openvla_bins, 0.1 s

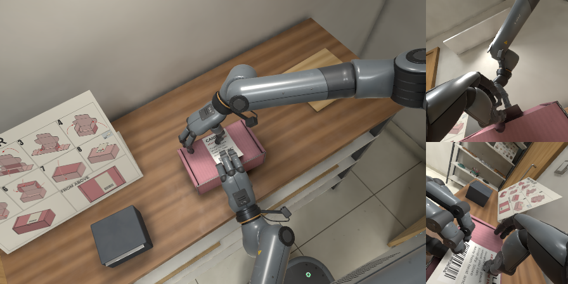R -26 5 871, 0 55 84, -96 24 -16, 63, tips 18 7 123, 27 86 125, 6 87 124, -13 40 67. L 46 46 824, -26 -62 74, 33 66 68, 25, tips 17 -24 124, 25 -66 124, 6 -65 124, -13 -40 67. Base. Camera 858, -7 -47 -88

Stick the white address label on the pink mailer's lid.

128 129 129 128 128 128 167 128 128 128 128 128 128 128 128 128 128 128 128 128 128 128 128 128 128 64 128 128 128 128 128 128 128 128 128 128 128 128 128 128 128
